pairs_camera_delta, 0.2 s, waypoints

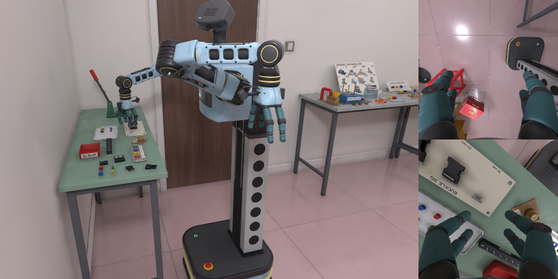R -447 -92 1669, -1 93 36, 79 23 -57, 55, tips 19 -36 131, 19 35 131, -19 36 131, -19 -36 131. L 166 -26 894, 0 93 36, -29 -34 89, 112, tips 19 66 131, 19 -66 131, -19 -66 131, -19 66 131. Base. Camera 590, 0 -93 -36

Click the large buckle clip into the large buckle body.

R: position x=+12 y=+34 z=-86 rotation rx=-0.4 ry=-16.9 rz=-6.8 grip=+1 thumb thumb_x=+0 thumb_y=+0 thumb_z=+0 index index_x=+0 index_y=+0 index_z=+0 middle middle_x=+0 middle_y=+0 middle_z=+0 ring ring_x=+0 ring_y=+0 ring_z=+0 | L: position x=+0 y=+0 z=+0 rotation rx=+0.1 ry=+0.0 rz=+0.0 | base forward=+0 left=+0 turn_left=+0.0
